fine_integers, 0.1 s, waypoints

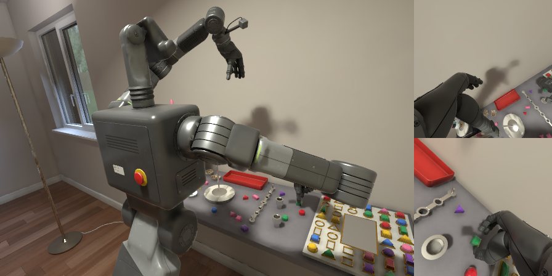R 510 -313 38, 0 0 -100, 99 13 0, 38, tips 15 20 125, 24 73 126, 6 73 125, -10 41 66, -22 39 59. L 420 -66 591, 0 0 -100, -100 0 0, 96, tips 15 12 123, 21 -106 124, 4 -106 125, -13 -107 122, -28 -104 102. Base. Camera -379 -496 608, 76 58 -29, 58 -81 -9
51009,-31262,3831,-20705,-23558,24,3803,1485,2017,12464,2354,7299,12569,592,7341,12550,-980,4058,6556,-2160,3949,5915,42028,-6562,59101,22229,-22200,-29,9600,1507,1198,12309,2108,-10567,12423,400,-10621,12529,-1253,-10687,12155,-2814,-10438,10221,0,0,0

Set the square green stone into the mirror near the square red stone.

51009,-31262,2831,-20708,-23554,24,2744,1485,2617,12464,2353,6699,12569,592,6841,12550,-984,4058,6548,-2137,3947,5889,42007,-6510,59120,22227,-22196,-17,9600,1507,1197,12309,2108,-10567,12423,400,-10621,12529,-1253,-10687,12155,-2814,-10439,10221,42,-56,0
